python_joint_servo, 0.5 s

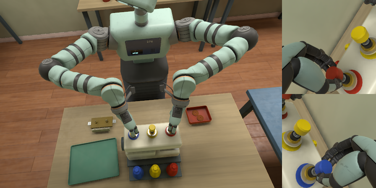R joints 102 59 -74 105 96 -77 72, 566 -86 262, -1 -1 -100, 92 40 -1, 20, tips 12 23 104, 20 56 105, 5 55 105. L joints 118 59 -94 105 96 -67 81, 566 83 263, 0 1 -100, -96 29 1, 20, tips 13 -23 104, 20 -56 106, 6 -56 105. Torso joints 185. Base. Camera 817 -31 903, -55 -1 -83, 7 100 -6
right.servo_j([1.779, 1.034, -1.285, 1.826, 1.681, -1.350, 1.254])
right.gripper.move(0.020)
right.move_thumb(0.012, 0.023, 0.104)
right.move_index(0.020, 0.056, 0.105)
right.move_middle(0.005, 0.055, 0.105)
left.servo_j([2.055, 1.028, -1.641, 1.840, 1.673, -1.175, 1.415])
left.gripper.move(0.020)
left.move_thumb(0.013, -0.023, 0.104)
left.move_index(0.020, -0.056, 0.106)
left.move_middle(0.006, -0.056, 0.105)
torso.move(0.185)
base.move(0.000, 0.000, 0.000)

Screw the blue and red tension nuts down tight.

right.servo_j([2.130, 0.748, -1.679, 1.647, 2.027, -1.924, 2.620])
right.gripper.move(0.005)
right.move_thumb(0.015, 0.036, 0.100)
right.move_index(0.019, 0.049, 0.103)
right.move_middle(0.005, 0.049, 0.103)
left.servo_j([1.729, 0.982, -1.253, 1.466, 2.419, -1.289, -0.245])
left.gripper.move(0.006)
left.move_thumb(0.014, -0.036, 0.101)
left.move_index(0.019, -0.047, 0.103)
left.move_middle(0.005, -0.050, 0.103)
